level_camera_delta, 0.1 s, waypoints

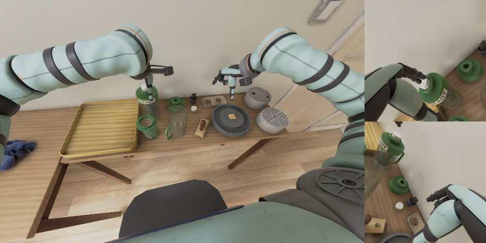R 159 309 360, 0 100 0, -53 0 85, 61, tips 13 -11 103, 13 89 104, 5 37 63. L -112 301 351, 0 100 0, 21 0 -98, 81, tips 13 8 104, 18 -88 105, 3 -88 105. Base. Camera 564, 2 82 57, 100 -2 0

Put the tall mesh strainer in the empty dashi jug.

R500500499500500500499t500500500i501500500m500500500 L470550460500500500499t500499501i500502501m500503500 B500500500
